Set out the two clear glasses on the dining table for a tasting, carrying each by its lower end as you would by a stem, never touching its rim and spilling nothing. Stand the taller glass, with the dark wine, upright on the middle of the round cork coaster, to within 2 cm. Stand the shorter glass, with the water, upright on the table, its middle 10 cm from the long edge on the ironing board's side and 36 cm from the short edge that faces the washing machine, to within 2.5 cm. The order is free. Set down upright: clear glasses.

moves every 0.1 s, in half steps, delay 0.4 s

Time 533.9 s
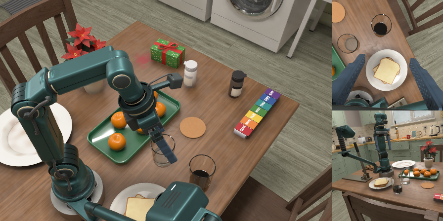C551 R499655349534594501531490405080

hold
R499502502497494501500
R498506503493484500500
R496512510483464496500
R494518517473442497500
R491526525464420496500
R488530530456404498500
R486534534452394498500
R485534535448390500500
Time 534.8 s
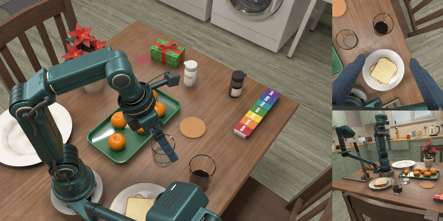C551 R499657350534594500543484411080

R485532538446388499500
R485532538445388501500
R485532538446388503500
R484532537445390505500
R482532539444392507500
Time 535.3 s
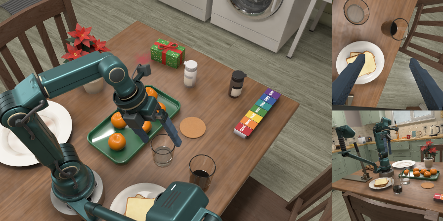C551 R496664357538592494588462473080

R482532539442392506500
R484532540441392507500
R484532540440392509500
R484532540440394509500
R484532537437394510500
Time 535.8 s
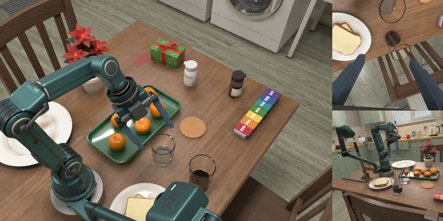C551 R493671365543590489574472561080

R484534537436394511500
R484534537436396511500
R485534535435398513500
R485534535432398514500
R487536535429398514500
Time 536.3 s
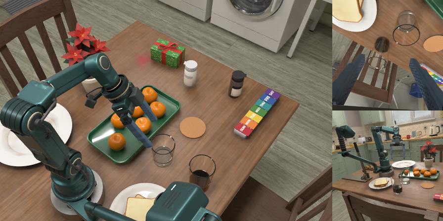C551 R489678373548586485504515599080

R486538534428400516500
R488538530427402518500
R487540527425404516500
R488542526424404518500
R489544524422406521500
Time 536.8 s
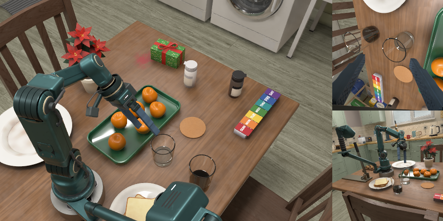C551 R486685381553582481436554555080

R492546521421410523500
R494548517419414522500
R495546511424422523500
R497544508432434521500
R498536503448450519500
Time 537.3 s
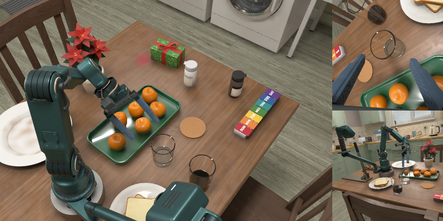C551 R484694387558577475420550467080

R500526500463466514500
R500514500479480508500
hold
R500502500497496501500
hold
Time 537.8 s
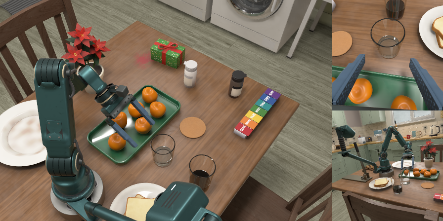C551 R483704389562572467447507416080

hold
R501502498
R505508496
R513518491
R527534484
R540548478
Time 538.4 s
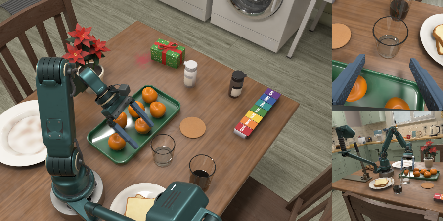C551 R483705389562571466452500412080

R548558474
R546560472
R539552475
R532542480
R523530486
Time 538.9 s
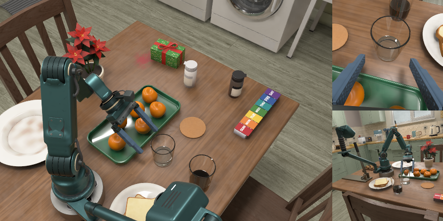C551 R487710386562570466452500412080

R518522490
R514516493
R510512495499500502500
hold
R503502499
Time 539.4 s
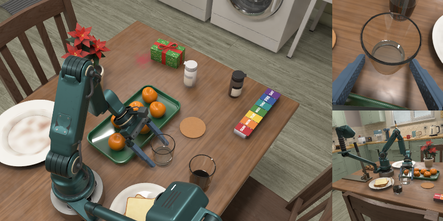C551 R495720381562571466452500412080

hold
hold
R500500500500500500460
R500500500500500500460
R500500500500500500460
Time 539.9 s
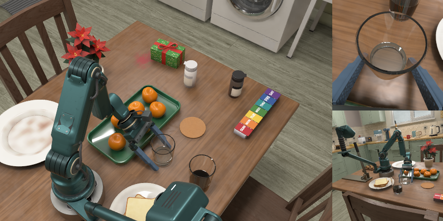C551 R498723380562571466452500412080

R500500500500500500490
R500500500500500500490
R500496500500500500490
R500490500
R500478500
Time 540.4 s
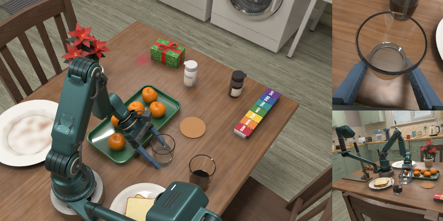C551 R498723380562571466452500412063

R500468500
R500460500
R500456500
R500462500
R500472500
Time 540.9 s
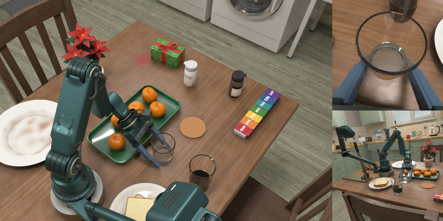C551 R498721380562571466452500412063

R500484500
hold
hold
hold
R508498503
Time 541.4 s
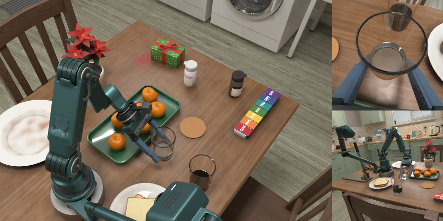C551 R497713380562571466452500412063

R517498504501498498500
R532496509501496498500
R547494516501492498500
R565494525500488500500
R580494530500486500500
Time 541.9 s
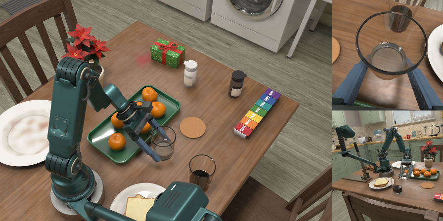C551 R498713380562571466452500412063

R592496530498482499500
R600496526499480497500
R605498517499480497500
R606500508501480498500
R605504499501482498500
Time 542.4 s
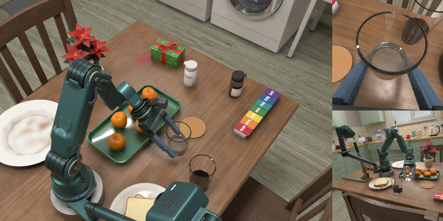C551 R511712385564571471458500409063

R598510491501484498500
R582522491498488499500
R560532491498492499500
R537536495
R518536497501496498500
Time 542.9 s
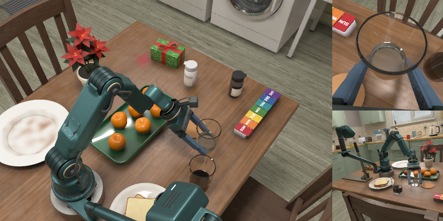C551 R531713387567571479470500405063

R507530500
R503522499
R502516501
R500512500
R500506500
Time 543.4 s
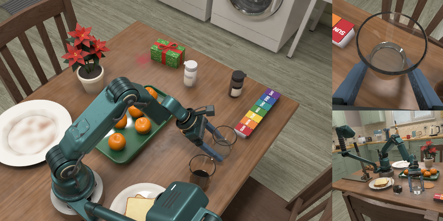C551 R544719386569571483476500403063

hold
hold
R500502500500500500517
hold
hold
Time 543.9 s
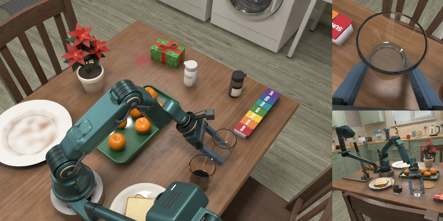C551 R544723385569570483477500403063

hold
R496496502
R489490502
R475476505
R460460510
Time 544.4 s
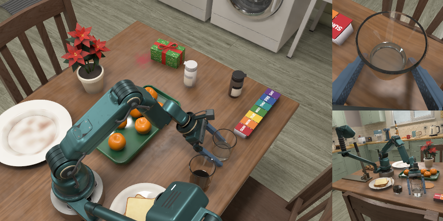C551 R544723385569570483477500403080

R441450514500506500500
R419446519502512497500
R401452510503522495500
R394464492504532493500
R399472461503538492500
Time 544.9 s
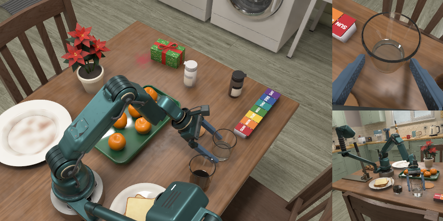C551 R539718387569570483477500403080

R412474430500538493500
R433474412496534495500
R456476410492526497500
R477482424491518499500
R491488444493510500500
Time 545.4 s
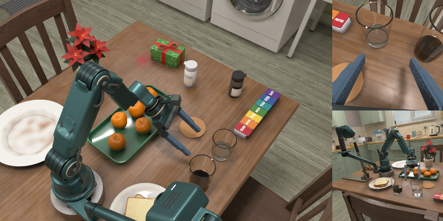C551 R519709385568568472458504409080

R497494465494506501500
hold
R500500493
hold
hold
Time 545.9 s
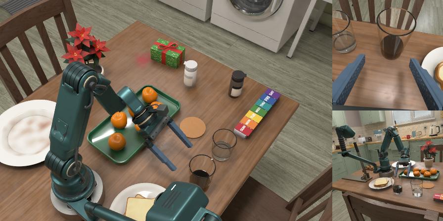C551 R511705369564565459445501416080

hold
R507506497
R513516491
R525534483
R535548475
R541558469
R541558469
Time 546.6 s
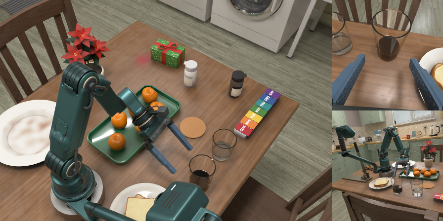C551 R511705368563565458445500417080

R536552473
R533542478
R525532483
R520524487
R515516491
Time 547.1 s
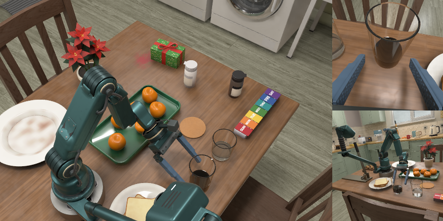C551 R519715362563565457444500417080

R510512495
R505506496
hold
hold
hold
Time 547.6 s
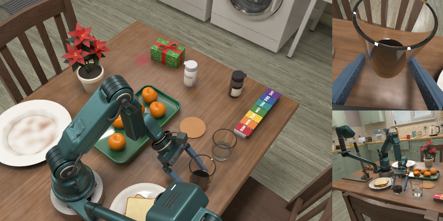C551 R524722359563565458445500417080

R500500500500500500460
R500500500500500500460
R500500500500500500460
R500500500500500500490
R500498500500500500490
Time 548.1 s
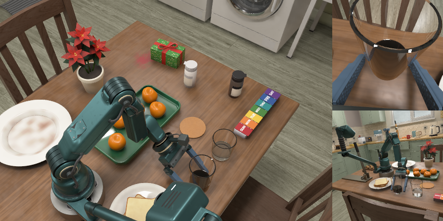C551 R525723358564565458445500417078

R500494500500500500490
R500486500
R500474500
R502464501
R500456500
R500458500
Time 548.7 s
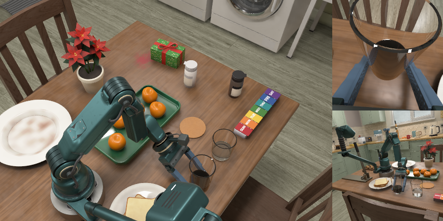C551 R525722358563565458445500417062

R500466500
R500478500
hold
hold
hold
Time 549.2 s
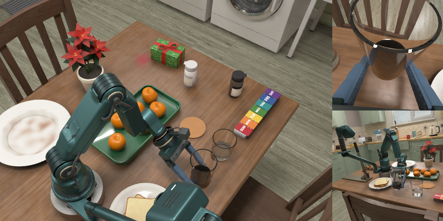C551 R525715358563565458445500417062

R498498506499498497500
R495496516499494497500
R489494529498490499500
R484490544500486500500
R477490561500480500500
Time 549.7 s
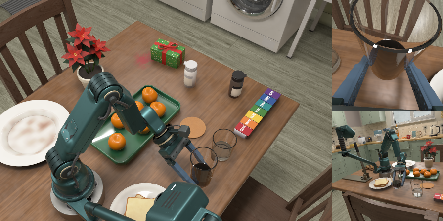C551 R525713358563565458445500417062

R472490577500474500500
R472490589500470500500
R474492597500466500500
R484494604500466500500
R495496608500466500500
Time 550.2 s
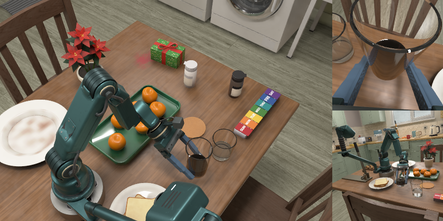C551 R522711367568564464453500412062

R507500609500466500500
R515504607502466501500
R520510603502466501500
R524514596500468500500
R520524577501474498500
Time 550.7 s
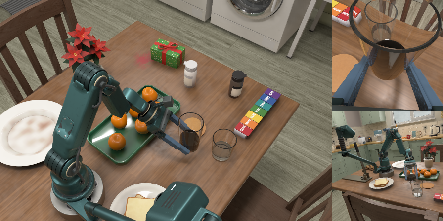C551 R518710389574564481476499403062

R515532555501482498500
R510536533
R505532518500494500500
R502526508
R501520503
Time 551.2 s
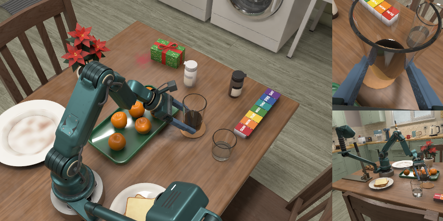C551 R522714409577564499499500400062

R500516500
R500512500
hold
hold
hold
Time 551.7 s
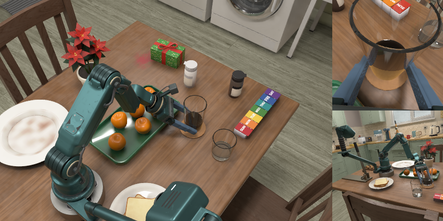C551 R523720412577564502502500400062

R500502500500500500518
hold
hold
hold
R496496500
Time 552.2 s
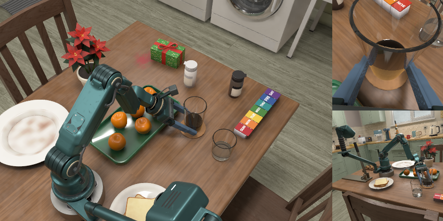C551 R523721412577564502502500400062

R487488499
R475474498
R459458497
R443438499
R433422497
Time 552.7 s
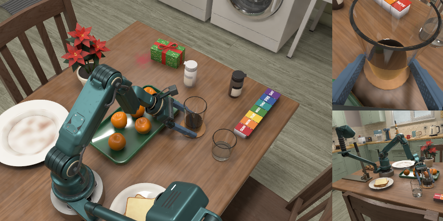C551 R523721412577564502502500400080

R432408499
R437400498
R447400497
R459408497
R473426497
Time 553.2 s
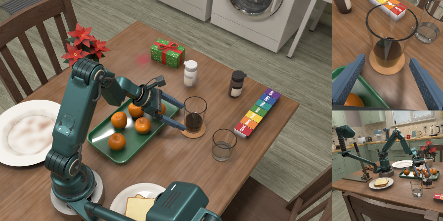C551 R512709412577564502502500400080

R484446499
R493466500
hold
R500494500
hold
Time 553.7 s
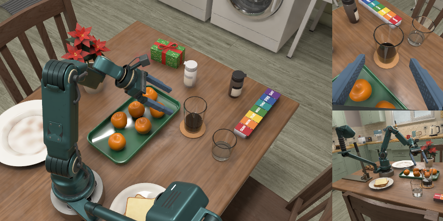C551 R502690411576564502502500400080

hold
hold
hold
hold
hold
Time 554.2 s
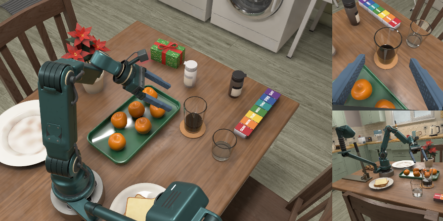C551 R502686412576565502502500400080

hold
hold
hold
hold
hold
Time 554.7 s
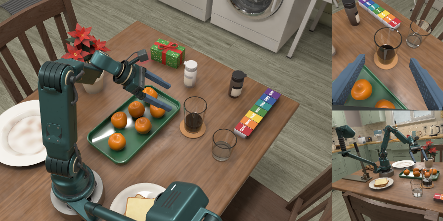C551 R502686412576564502502500400080

done
